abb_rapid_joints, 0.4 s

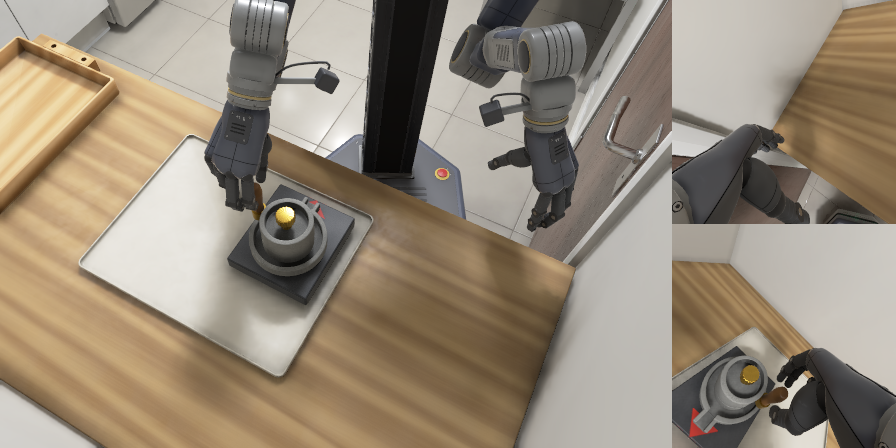R joints 33 35 -30 108 7 -102 18, 511 -285 150, 1 -1 -100, 95 -30 1, 33, tips 15 22 124, 24 71 125, 6 71 125, -10 40 65, -22 40 58. L joints -39 36 31 101 -33 -108 28, 488 121 113, -16 -18 -97, -82 -52 23, 96, tips 15 11 123, 21 -104 125, 4 -104 126, -13 -105 122, -28 -103 103. Torso joints 642. Base. Camera 965 -160 834, -50 0 -87, -1 100 1
T_ROB_R: MoveAbsJ [33.1,34.6,-29.6,108.5,7.0,-101.8,18.5], vmax, fine, tool0;
T_ROB_R: g_MoveTo 33.4;
T_ROB_R: Set_thumb [14.8,22.4,124.2];
T_ROB_R: Set_index [23.8,70.8,125.2];
T_ROB_R: Set_middle [6.1,70.8,125.3];
T_ROB_R: Set_ring [-10.1,40.4,65.2];
T_ROB_R: Set_little [-21.8,39.8,57.6];
T_ROB_L: MoveAbsJ [-39.5,36.4,30.6,100.6,-33.1,-107.9,27.6], vmax, fine, tool0;
T_ROB_L: g_MoveTo 96.0;
T_ROB_L: Set_thumb [15.1,10.6,123.2];
T_ROB_L: Set_index [21.3,-103.9,124.8];
T_ROB_L: Set_middle [4.1,-104.0,125.7];
T_ROB_L: Set_ring [-12.7,-104.6,122.0];
T_ROB_L: Set_little [-28.2,-103.1,102.9];
Set_torso [642.4];
Set_base [0.0,0.0,0.0];

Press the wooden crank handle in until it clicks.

T_ROB_R: MoveAbsJ [32.7,36.3,-29.0,108.7,7.8,-103.6,18.6], vmax, fine, tool0;
T_ROB_R: g_MoveTo 33.8;
T_ROB_R: Set_thumb [14.6,22.6,124.2];
T_ROB_R: Set_index [23.7,70.9,125.1];
T_ROB_R: Set_middle [6.1,70.9,125.3];
T_ROB_R: Set_ring [-10.2,40.4,65.8];
T_ROB_R: Set_little [-20.8,39.6,59.2];
T_ROB_L: Set_thumb [15.0,10.0,124.1];
T_ROB_L: Set_index [21.3,-103.8,125.2];
T_ROB_L: Set_middle [4.1,-103.8,125.7];
T_ROB_L: Set_ring [-12.7,-104.4,122.0];
T_ROB_L: Set_little [-28.2,-103.4,103.2];
Set_base [-0.1,0.0,0.0];
